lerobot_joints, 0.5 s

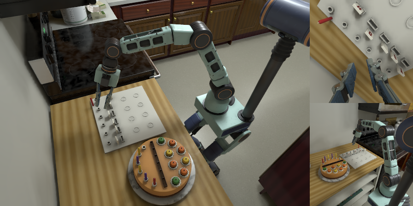R joints 17 24 5 75 8 62 -78, 643 -105 1035, 35 8 -93, -84 47 -27, 26. Torso joints 229. Base. Camera 672 581 1759, -27 -61 -75, -92 39 1
{"j1.pos": 17.0, "j2.pos": 24.4, "j3.pos": 4.5, "j4.pos": 74.7, "j5.pos": 8.1, "j6.pos": 62.2, "j7.pos": -78.2, "grip.pos": 19, "t1.pos": 228.8, "forward.pos": 0.0, "left.pos": 0.0, "turn_left.pos": 0.0}

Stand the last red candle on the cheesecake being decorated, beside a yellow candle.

{"j1.pos": 28.9, "j2.pos": 36.4, "j3.pos": 1.4, "j4.pos": 62.3, "j5.pos": 22.7, "j6.pos": 63.2, "j7.pos": -63.8, "grip.pos": 19, "t1.pos": 228.8, "forward.pos": -0.1, "left.pos": -0.1, "turn_left.pos": 0.0}
